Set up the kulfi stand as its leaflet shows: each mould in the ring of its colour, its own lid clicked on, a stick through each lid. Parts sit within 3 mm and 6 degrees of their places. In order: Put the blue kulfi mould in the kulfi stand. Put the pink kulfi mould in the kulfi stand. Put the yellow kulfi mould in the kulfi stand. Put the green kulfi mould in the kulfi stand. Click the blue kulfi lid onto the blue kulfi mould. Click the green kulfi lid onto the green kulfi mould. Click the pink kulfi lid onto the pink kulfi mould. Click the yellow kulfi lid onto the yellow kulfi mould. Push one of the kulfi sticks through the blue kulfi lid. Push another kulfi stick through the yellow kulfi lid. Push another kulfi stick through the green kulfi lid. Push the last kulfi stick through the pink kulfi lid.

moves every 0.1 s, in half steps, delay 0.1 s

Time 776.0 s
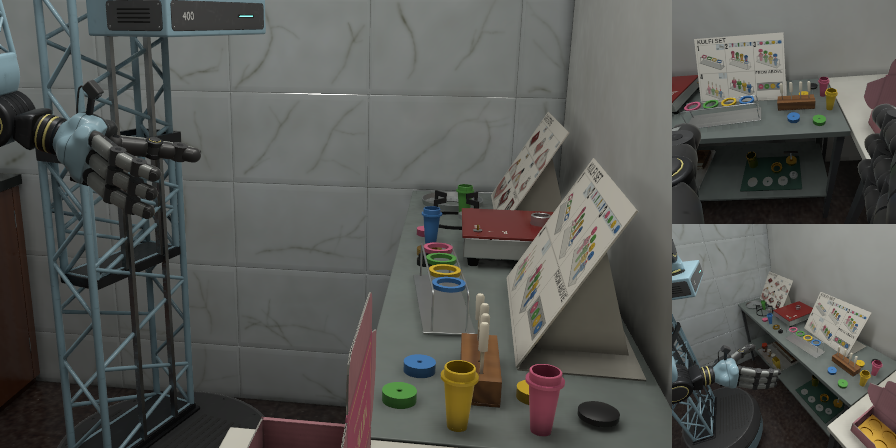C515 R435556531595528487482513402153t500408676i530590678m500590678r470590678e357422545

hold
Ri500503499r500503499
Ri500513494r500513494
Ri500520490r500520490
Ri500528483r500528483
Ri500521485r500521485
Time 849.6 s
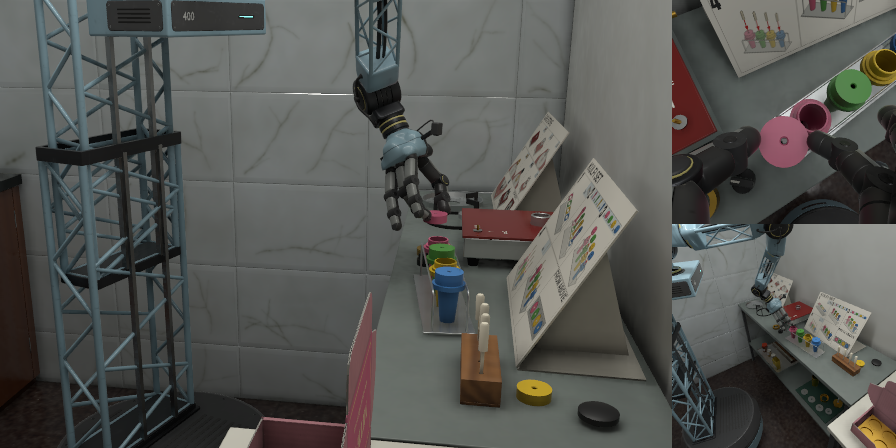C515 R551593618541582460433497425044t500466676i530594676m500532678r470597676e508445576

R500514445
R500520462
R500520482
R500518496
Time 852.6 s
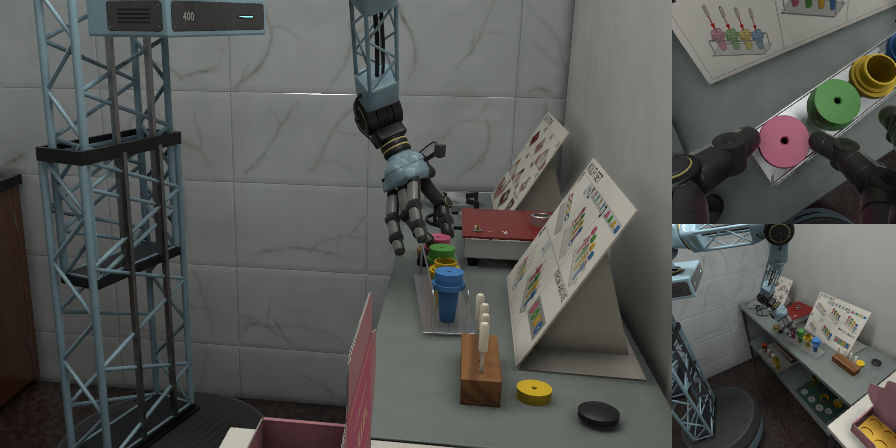C515 R551602607542582460434497425046t500465676i530595676m500534678r470595676e505450571

R500478500t500495500i500504498m500504500r500504498
R501456493500498500500t500492500i500516492m500507500r500515492e483462488
R506444462502494504500t500493500i500520488r500520488e467434478
R512444426503490507500i500516490m500503500r500519488
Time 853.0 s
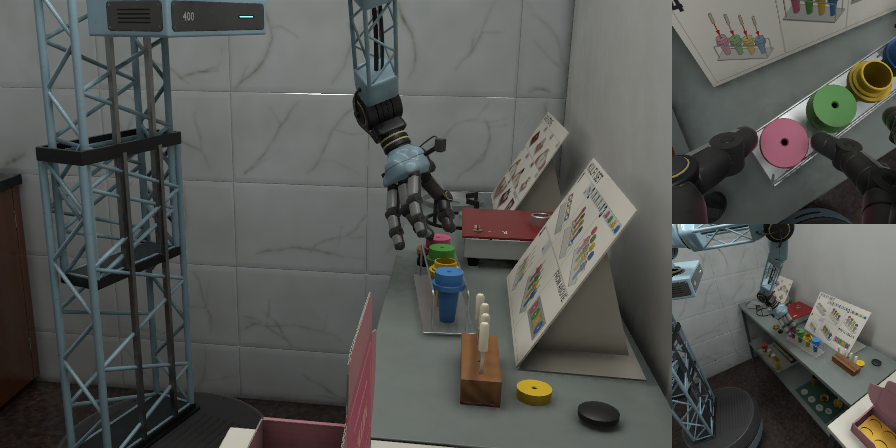C515 R552597606542582461435497424053t500462676i530601673m500537678r470601673e503446570

R518452398504486509500i500514490r500514490
R518466388503484512500i500509493r500509493
R519472385504480514500i500507494
R519474385506480513500r500503497
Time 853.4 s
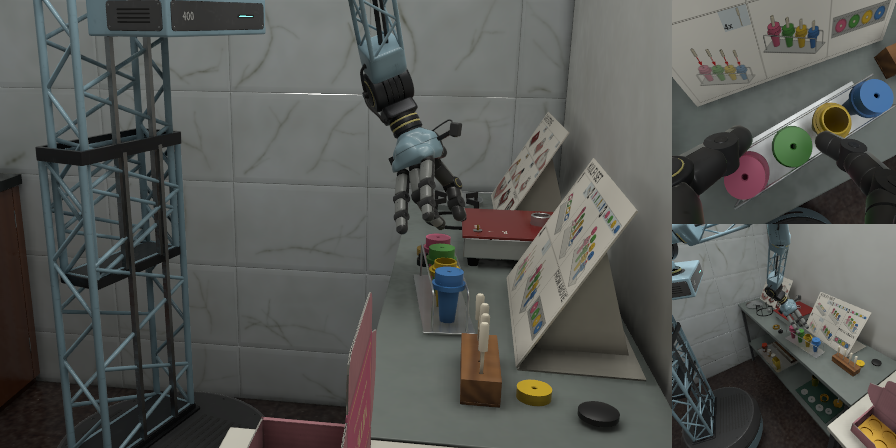C515 R555588588540585466442495418060t500458676i530621660m500541678r470621660e493429564

R518476383507480514500
R518478383505480515500
R522478386505478515500
R519478389505478515500e541456564
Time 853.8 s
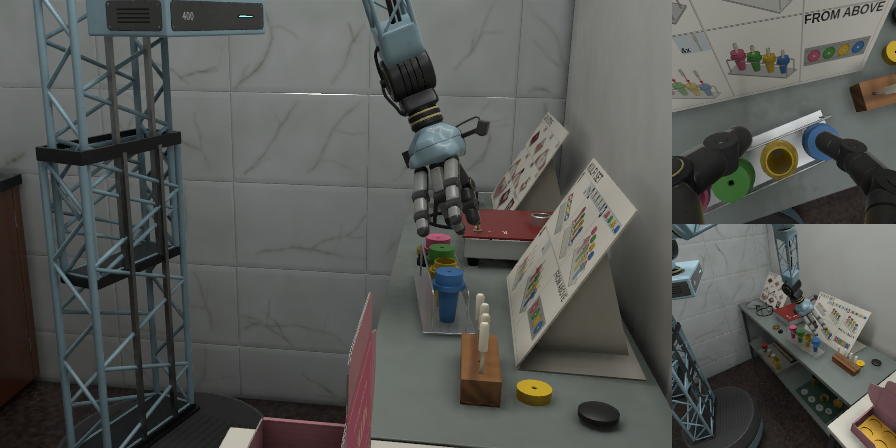C515 R559584564536590475456493411060t500457676i530624657m500541678r470624657e488417565

R517480404506482513500e561468582
R515482420505484511500e572484592
R514484431502486510500e571502586
R517482419501484511500e562518570
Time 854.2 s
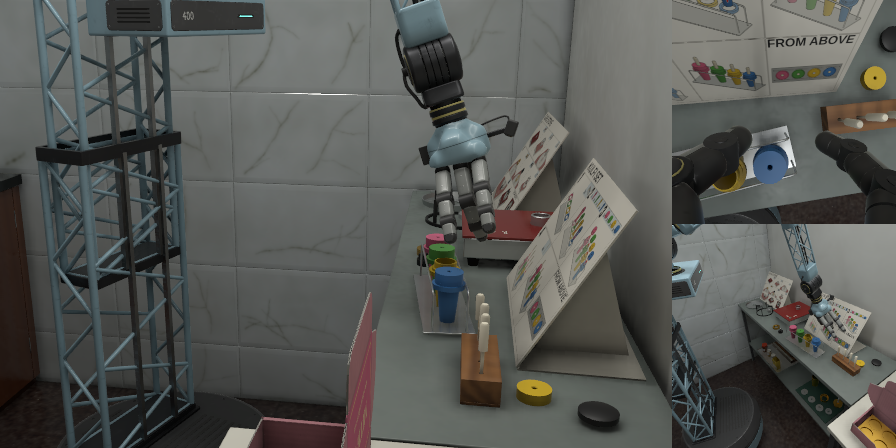C515 R562580544530594484469494405060t500457676i530624657m500541678r470624657e498410579

R515480400502482514500e553538548
R515480387503480516500e542554522
R519478385505480515500e526562499
R517480386504482514500e514570478
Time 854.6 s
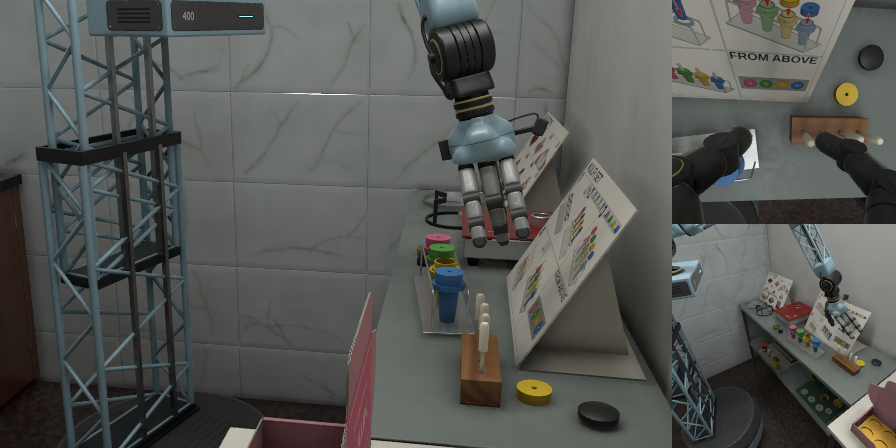C515 R566576525524597490482494402060t500457676i530624657m500541678r470624657e508417589

R517480386503484512500e503576463
R517482390502484510500e495580456
R515484400502486510500e486580451
R513486423501490506500
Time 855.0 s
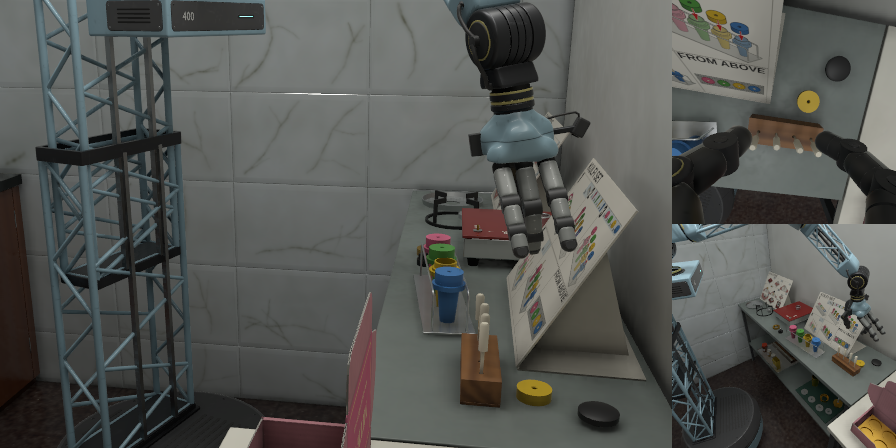C515 R570571502516599496495497400060t500457676i530624657m500541678r470624657e510433582

R508490447499494503500
R505494473
R502498490500500500500
R501498497
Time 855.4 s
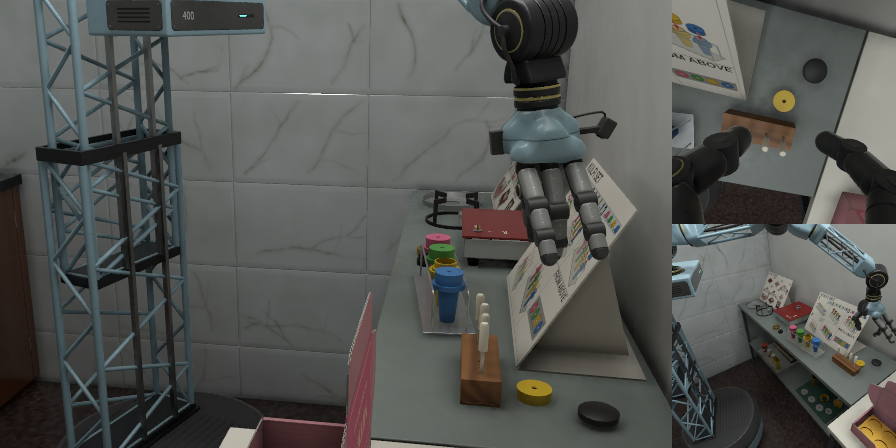C515 R572569490512599498501497400060t500457676i530624657m500541678r470624657e507443575

hold
hold
hold
R501502502
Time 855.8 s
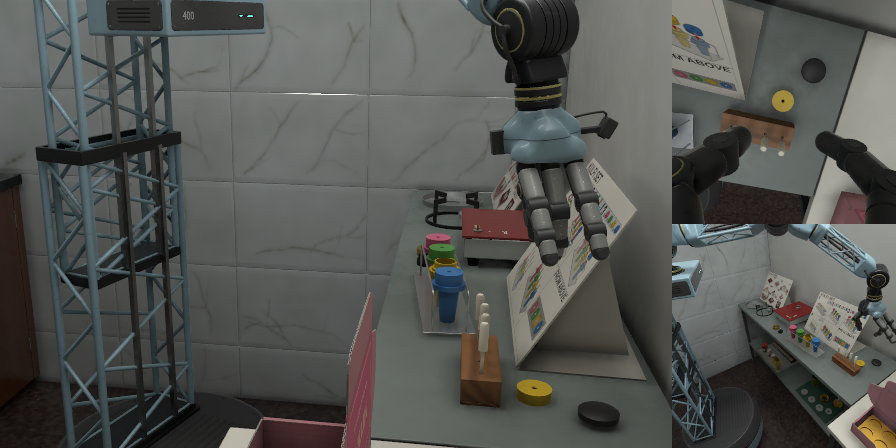C515 R572569490512599498500498400060t500457676i530624657m500541678r470624657e507444575

R500508500e501508502
R500520500e501520502
R500534500e500534500
R501546502e500542500
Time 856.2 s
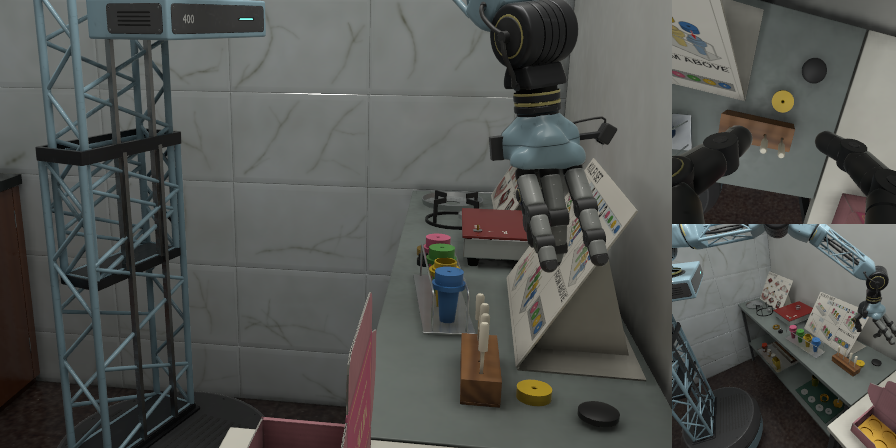C515 R572572490512599498500497400060t500457676i530624657m500541678r470624657e507446575

R500550500e500548500
R500544500e500542500
R500536500e499536503
R500538500e499538503
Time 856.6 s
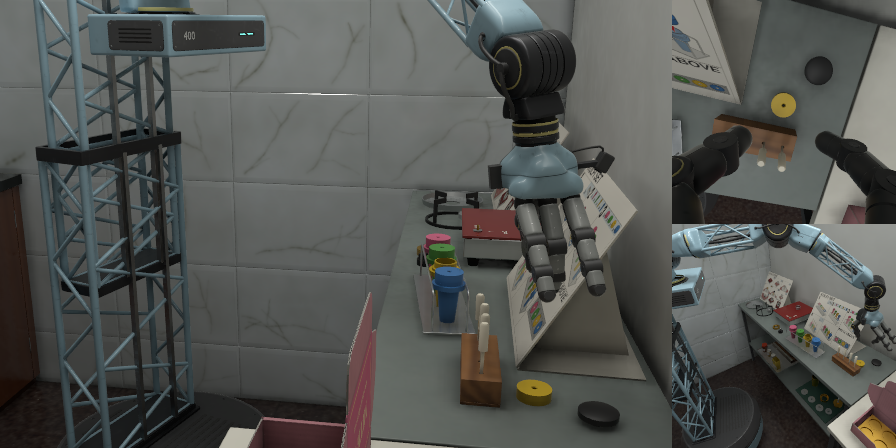C515 R572581490512599498500497400060t500457676i530624657m500541678r470624657e507455575

R498544501e499542503
R500546500e498544501
R500546500e499546498
R500542500e498542501
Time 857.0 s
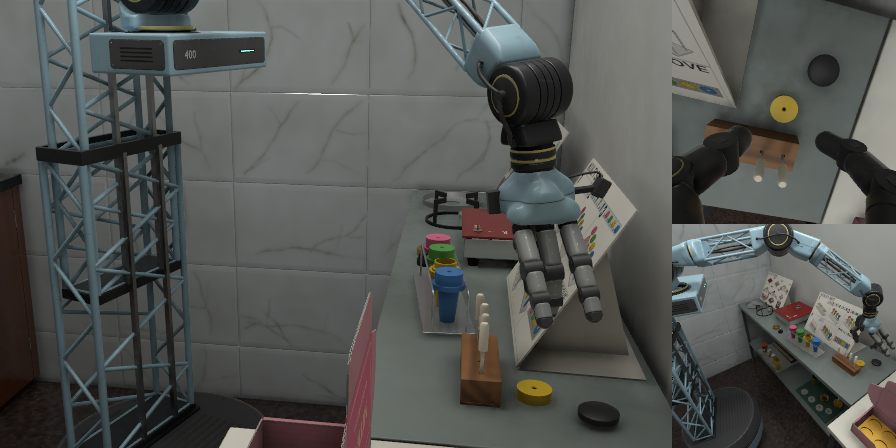C515 R572590490512599497500497400060t500457676i530624657m500541678r470624657e507463575

R500544500e498542501
R500542500e501542502
R498540501e501540502
R500540500e499540503
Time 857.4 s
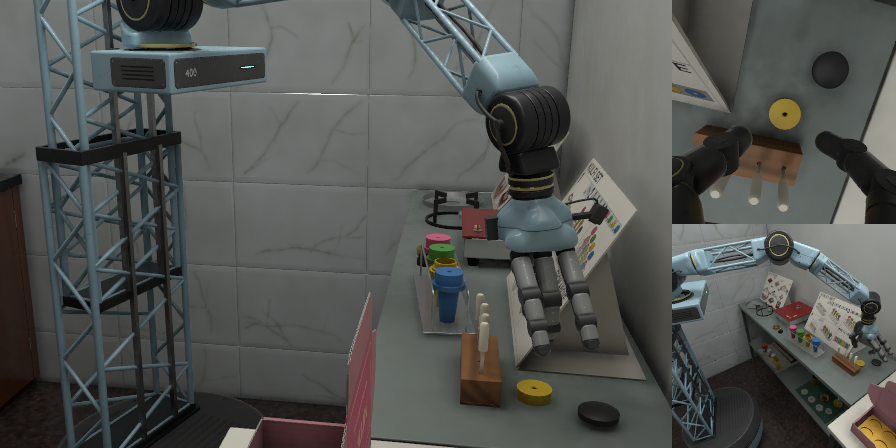C515 R572599490512599498500497400060t500457676i530624657m500541678r470624657e507473575

R500544500e498544501
R500540500e500542500
R500530500e500532504
R500516500e498518501
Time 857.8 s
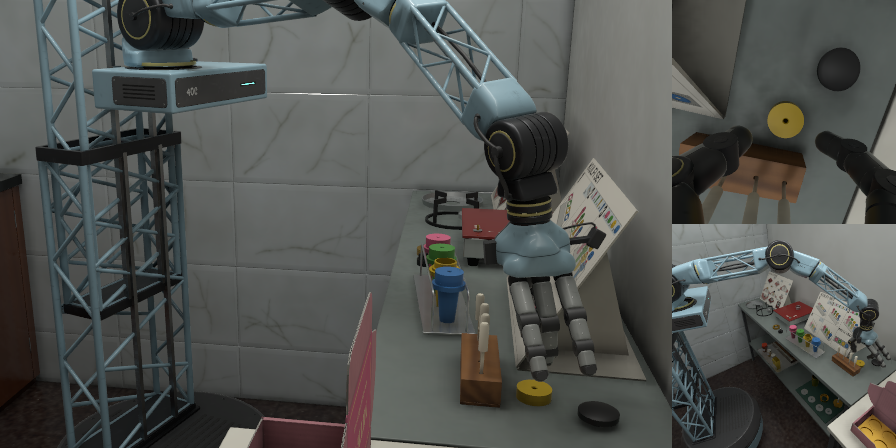C515 R572608490512599498500498400060t500457676i530624657m500541678r470624657e507481575

Re499506503
hold
hold
hold
R502514499t500498500m500502500
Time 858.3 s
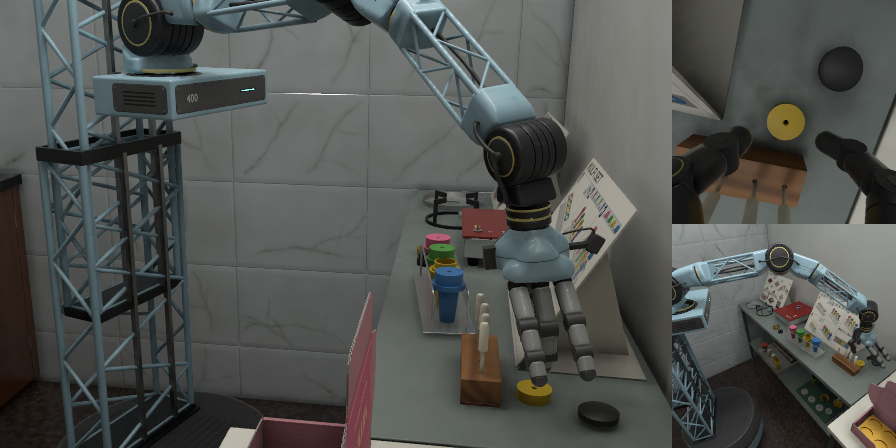C515 R572609490512599497500497400060t500457676i530624657m500541678r470624657e507484575

R502530499t500497500m500503500
R501544502
R500546500
R500540500
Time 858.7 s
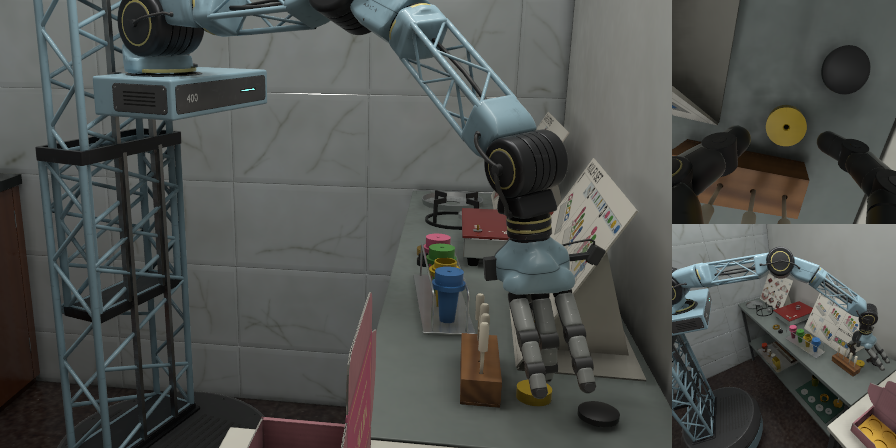C515 R572614490512599498500498400064t500455676i530624657m500543678r470624657e507488574

R498538501
R500526500
R498518501
hold
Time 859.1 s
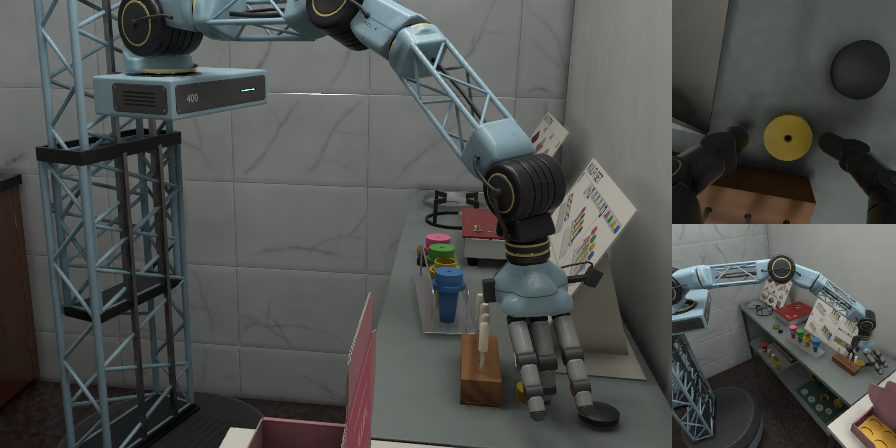C515 R572622490512599498501498400065t500455676i530624657m500543678r470624657e507494573

R500504500
hold
R500500500
Rt500502500m500499500
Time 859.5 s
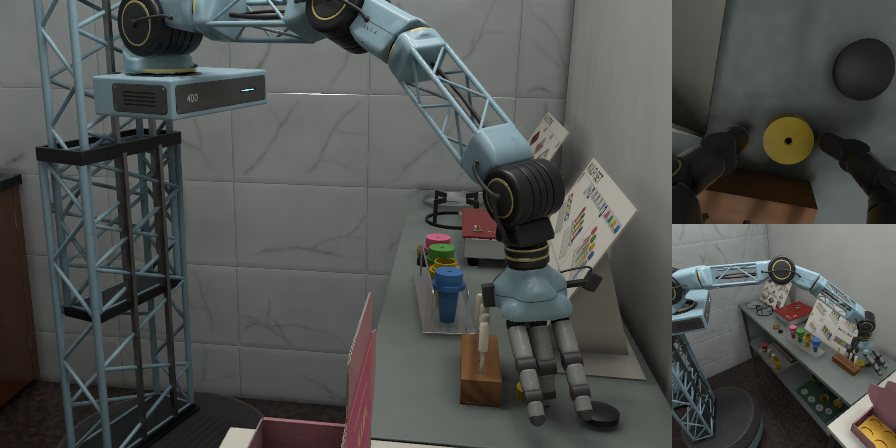C515 R572623490512599498500497400065t500455676i530624657m500543678r470624657e507495573

Rt500505500m500495500
hold
Rt500505500m500495500
Rt500505500m500496500
Rt500505500m500496500
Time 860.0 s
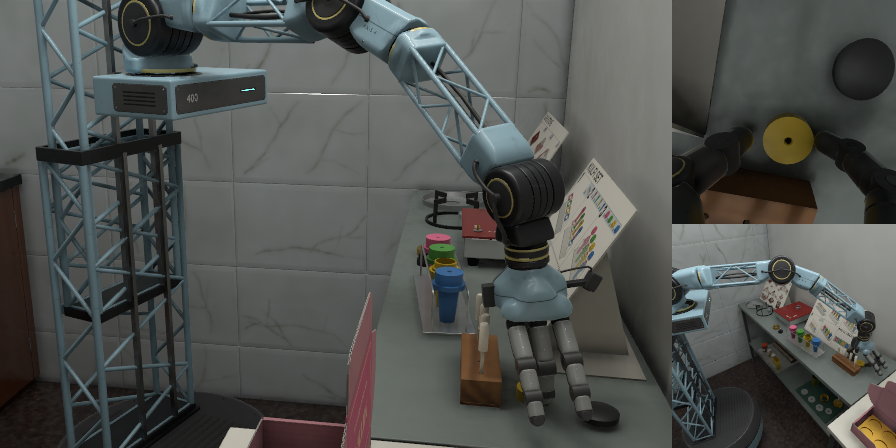C515 R572623490512599498500497400057t500459676i530624657m500539678r470624657e507495573

Rt500505500m500496500
Rt500505500m500496500
Rt500505500m500496500
Rt500505500m500496500
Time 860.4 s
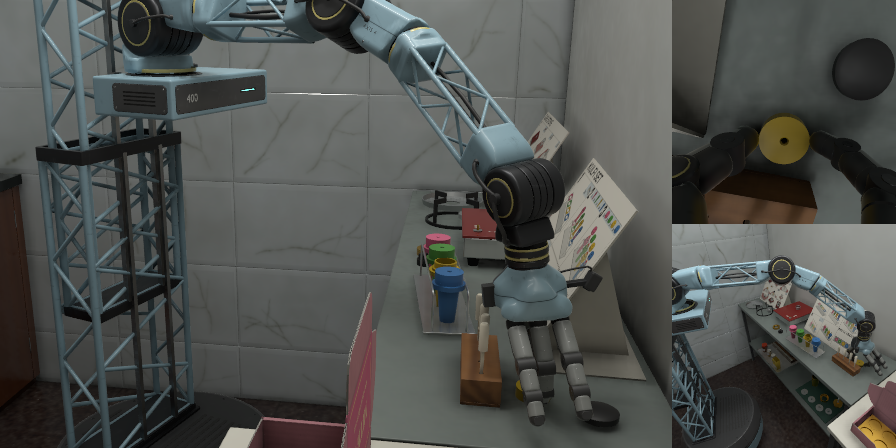C515 R572623490512599498500497400047t500464676i530624657m500534678r470624657e507495573

Rt500501500i500500501r500500501
Rt500504499i500496504m500492498r500496504
R500498500i500493506m500491498r500493506
R500484500t500506499i500493506m500490498r500493506
R500468500i500492506r500492506
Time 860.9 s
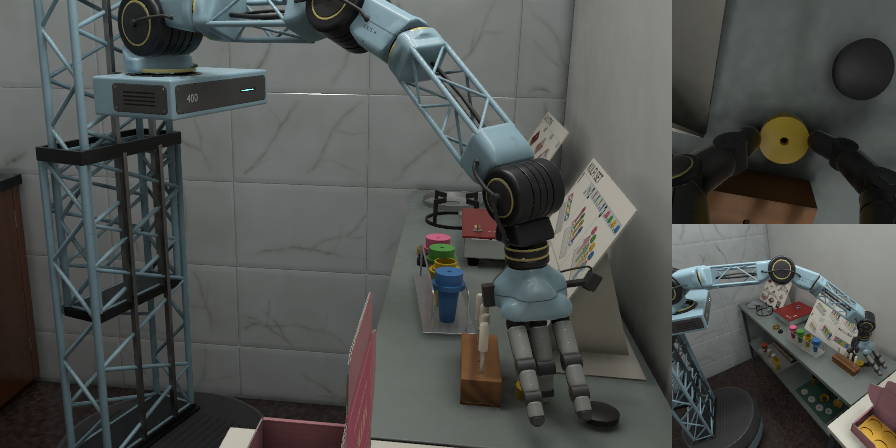C515 R572623490512599498500497400044t500466676i530621660m500533678r470621660e507495573

R500456500t500507498i500492506r500492506
R498456501i500492506r500492506
R500454500i500492505r500492505
R500452500t500506499i500492505r500492505
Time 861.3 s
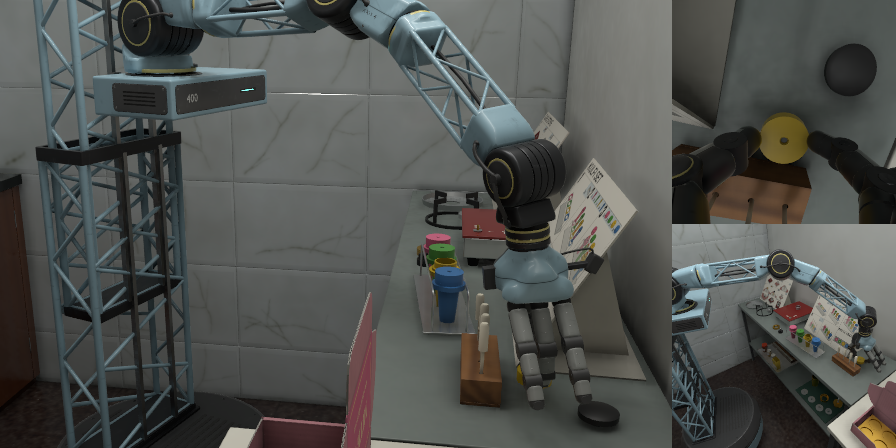C515 R572615490513599497500497400043t500466676i530612667m500532678r470612667e507488574

R501450502498504501500i500493504r500493504
R499450503498508501500i500493504r500492504
R501432511500514500500
R495418522501522502500i500495502r500495503
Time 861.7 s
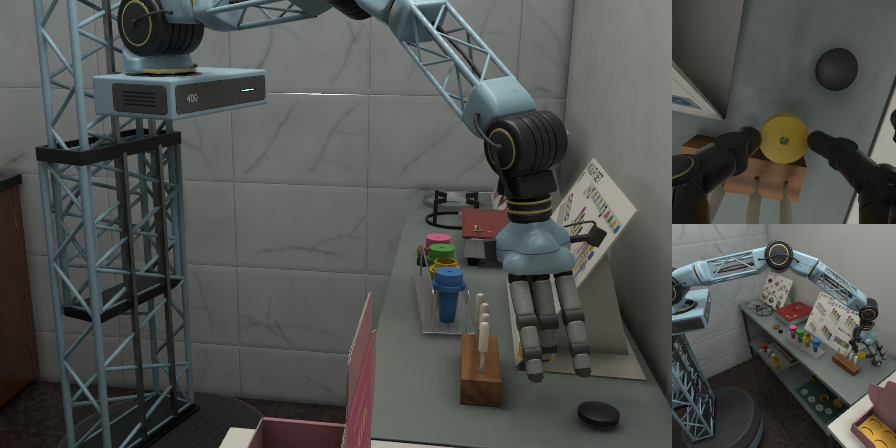C515 R572605490513599496498496400043t500467676i530603673m500533678r470602673e507480576

R491416546500526500500r500495502
R489430571501530502500i500497501
R484456589501532502500i500496501e522416585
R482482599501534502500e525432590
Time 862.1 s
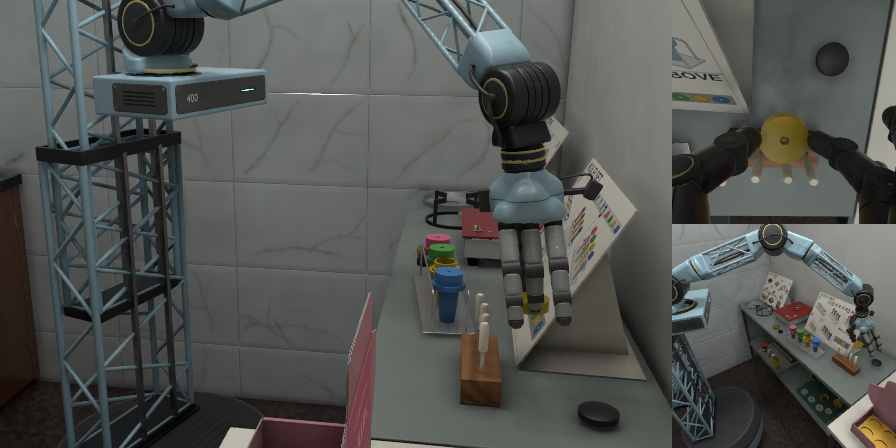C515 R570589499512599494480497402043t500467676i530597675m500533678r470595676e509462586

R481502606501534502500e524446588
R481508606501534502500e523456586
R481512606501534502500
R481514606501534502500
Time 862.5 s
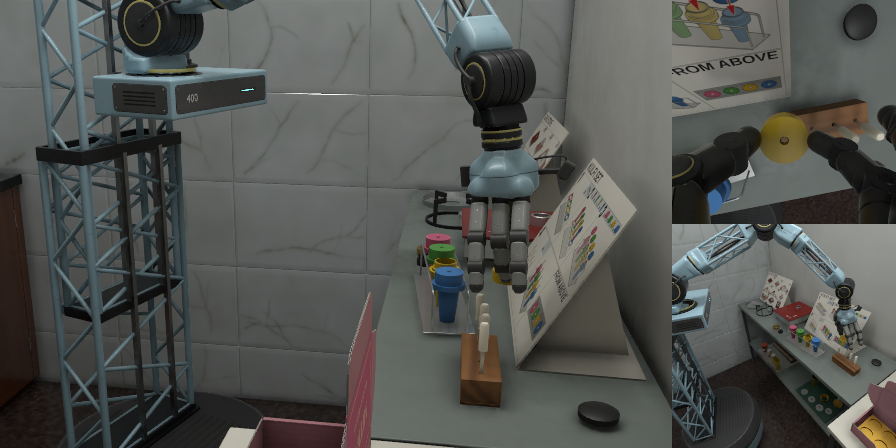C515 R566588519511599492457497410043t500467676i530594676m500533678r470595676e513449604

R481516606501532502500
R482514602501530502500
R482512593501526502500
R485510580501520502500
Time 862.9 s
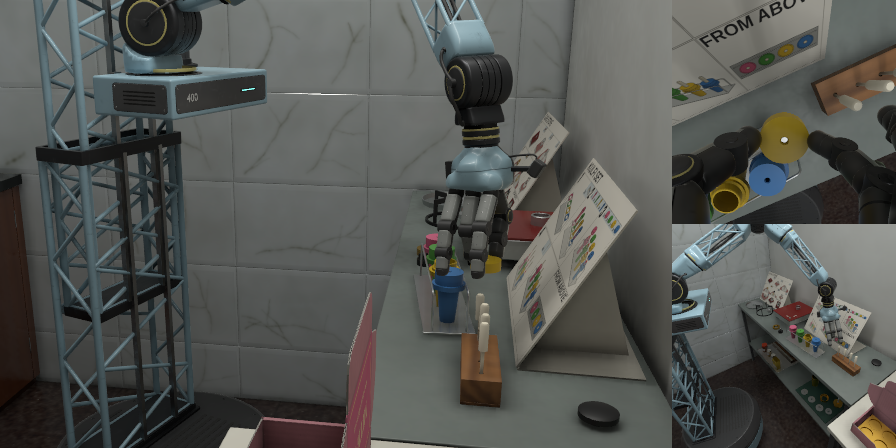C515 R562591541508599490437497423043t500467676i530594676m500533678r470595676e516442621

R490508558501512502500
R494506538501508502500
R496504520
hold
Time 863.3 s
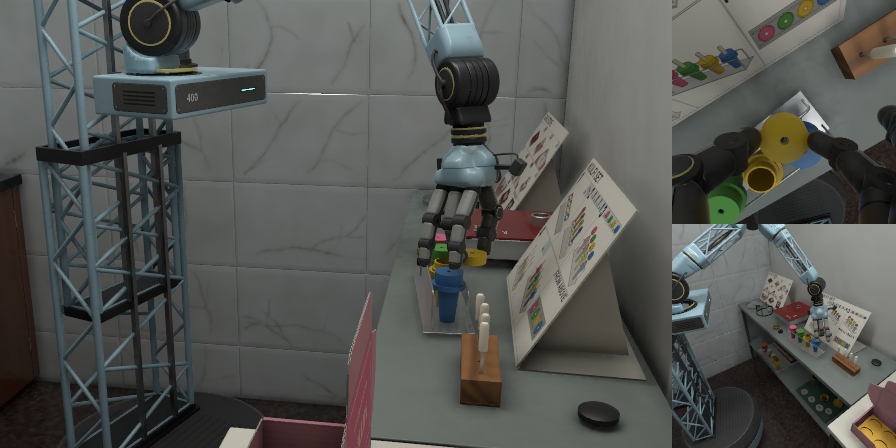C515 R560592554507599489429497430043t500467676i530594676m500533678r470595676e517440630

hold
hold
R492500515
R483500534
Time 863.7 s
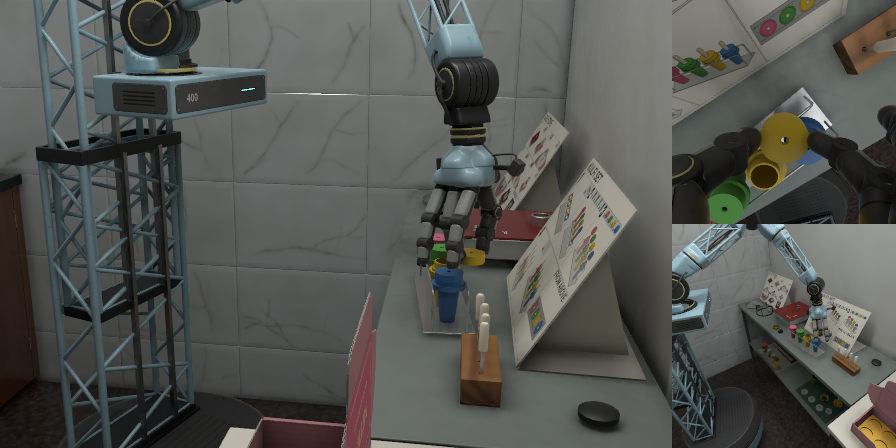C515 R560593554506599489428497430043t500467676i530594676m500533678r470595676e517440631

R473502555
R471504565
R473510559
R479516545
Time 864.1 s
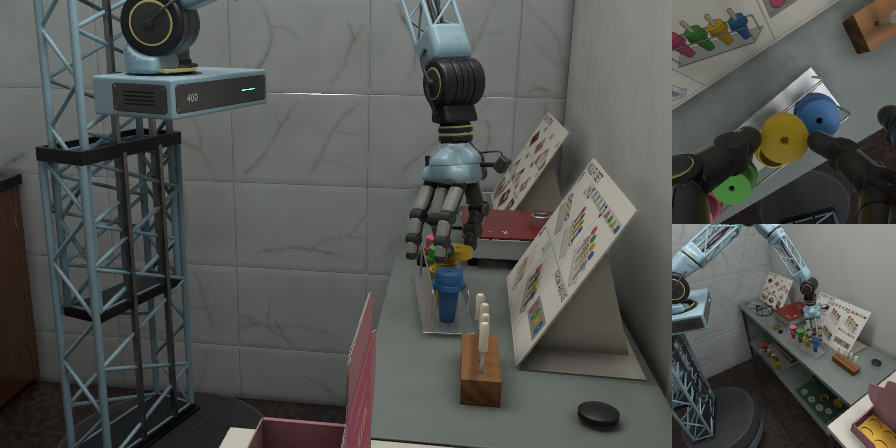C515 R555593564506599489428497430043t500467676i530594676m500533678r470595676e515435635

R487520524
R495520509
R498518501
R500516500
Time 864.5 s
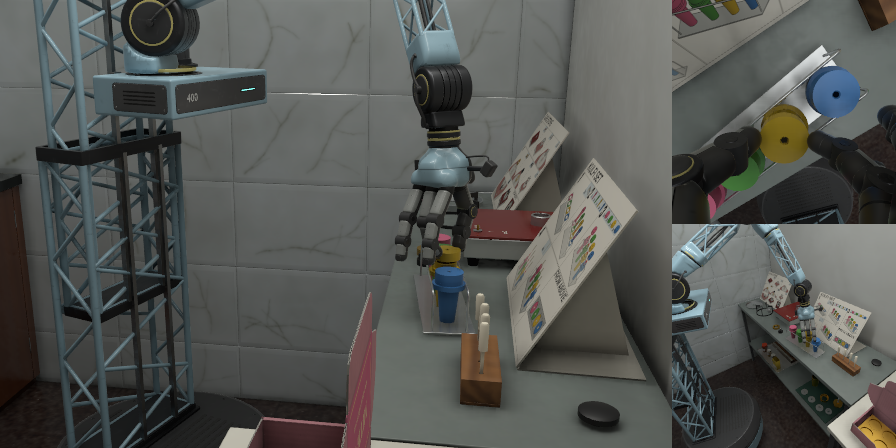C515 R552597570506599489428497430043t500467676i530594676m500533678r470595676e514434637

R500514500
R500512500
R500508500
hold
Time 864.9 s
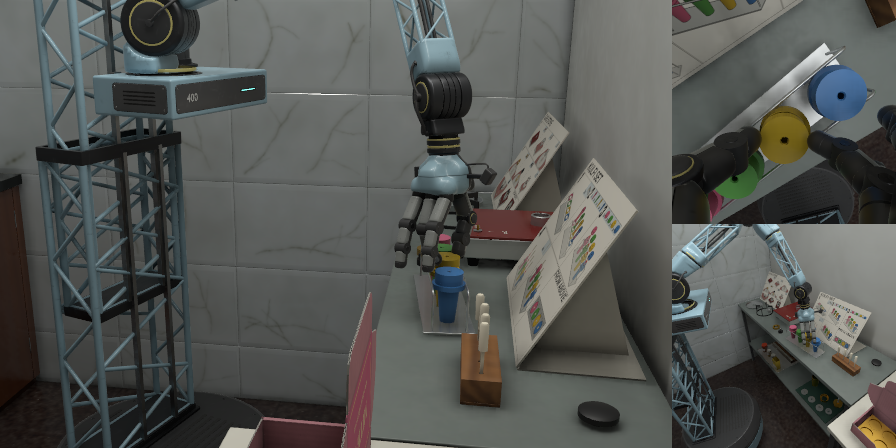C515 R552600570506599489428497430043t500467676i530594676m500533678r470595676e515436635

hold
R500504500t500507498i500503499m500487497r500502499
R500506500t500514496i500505498m500478493r500504498
R500510500t500519494i500504499m500470489r500503499
